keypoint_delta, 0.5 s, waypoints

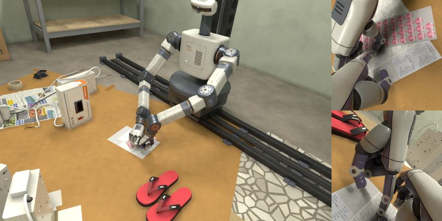R -107 941 1011, -8 93 -37, -18 -38 -91, 27, tips 16 17 106, 16 76 108, 7 43 74, -10 40 66, -21 39 60. L -17 930 974, 38 90 -19, 81 -43 -40, 0, tips 33 -78 95, 27 -143 96, 5 -40 64, -10 -38 59, -22 -38 55. Base. Camera 962, 4 55 84, 100 -7 0

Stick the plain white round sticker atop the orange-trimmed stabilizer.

R500500498498498495500501504t500500500i500500500m500500500r500500499l501500499 L500500499504498498497502501t500500499i500500499m500501500r500500500l500500500 B500500500
